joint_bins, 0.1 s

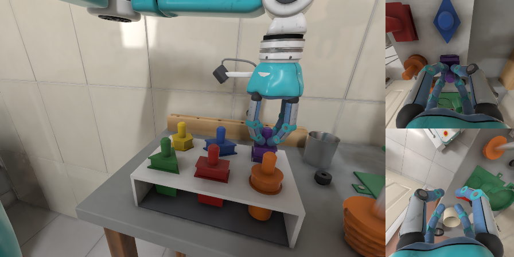R joints 95 59 -72 113 105 -90 64, 411 -178 228, 1 1 -100, 99 16 1, 32, tips 0 -23 123, 23 0 123, 0 23 123, -23 0 123. L joints 81 52 -75 107 -91 84 142, 440 170 109, 0 -1 -100, 34 94 -1, 9, tips 0 12 122, 11 0 122, 0 -11 122, -12 0 122. Torso joints 398. Base. Head 44 23. Camera 144 65 245, 66 64 -39, 70 -72 0

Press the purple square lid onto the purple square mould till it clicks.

128 128 128 128 128 128 128 67 128 128 128 128 128 128 128 128 128 128 128 128 128 128 128 128 128 128 128 0 128 128 128 128 128 128 128 128 128 128 128 128 128 128 128 128 128 128
